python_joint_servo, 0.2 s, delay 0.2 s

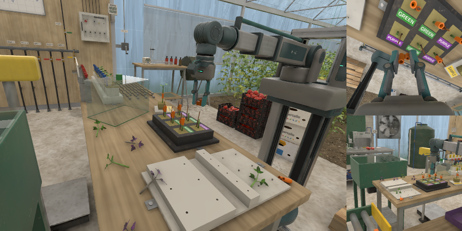R joints -3 94 99 98 0 -94 -29, 705 37 1001, 0 1 -100, 53 -85 0, 22. Torso joints 695. Camera 1099 543 1174, -46 -81 -35, -88 47 7
arm.servo_j([-0.055, 1.637, 0.099, 0.098, 0.005, -1.636, -0.507])
arm.gripper.move(0.022)
torso.move(0.695)

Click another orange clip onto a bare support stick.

arm.servo_j([0.006, 1.631, 0.106, 0.106, -0.003, -1.632, 0.001])
arm.gripper.move(0.019)
